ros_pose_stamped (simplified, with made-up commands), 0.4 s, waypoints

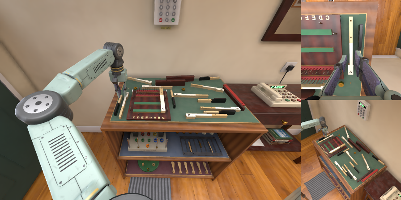R 817 -104 106, 0 0 -100, 42 91 0, 22. Base. Camera 234 -34 518, 71 -31 -64, -40 -92 0
pose: {position: {x: 0.8170, y: -0.1039, z: 0.1060}, orientation: {x: -0.216, y: -0.976, z: 0.002, w: 0.001}}
gripper: {position: 0.0220}
base: {forward: 0.0000, left: 0.0000, turn_left: 0.000}

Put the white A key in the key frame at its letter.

pose: {position: {x: 0.8165, y: -0.1036, z: 0.0438}, orientation: {x: -0.216, y: -0.976, z: 0.001, w: 0.001}}
